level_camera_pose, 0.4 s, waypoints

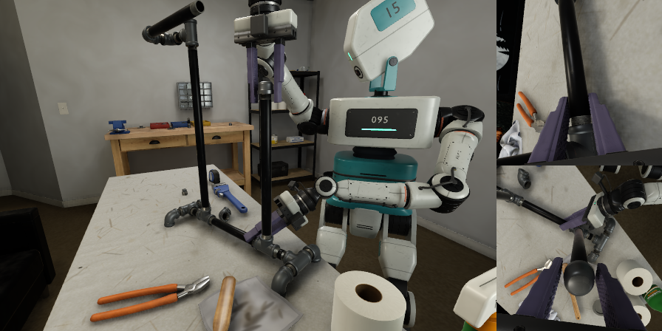R 41 -4 579, 0 100 0, 91 -1 -42, 46. L 0 391 619, -83 55 -13, 44 77 47, 26. Camera 424, -1 26 96, 100 2 0
R510499395500600500591499458046 L500598405417555487544577547026

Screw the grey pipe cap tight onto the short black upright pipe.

R510499395500600499557499418026 L500598405418556487545576547000
